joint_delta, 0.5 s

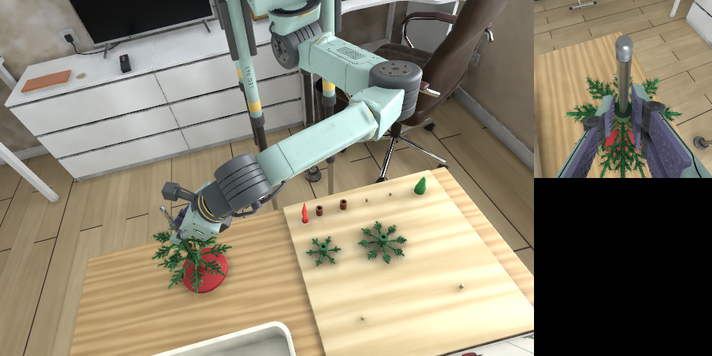R joints -19 95 85 90 51 64 51, 652 -398 188, -30 -64 -71, -90 43 0, 19. Torso joints 612. Camera 1044 -230 718, -66 5 -75, 25 96 -15

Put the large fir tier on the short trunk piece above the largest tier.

R498483516506514486507481
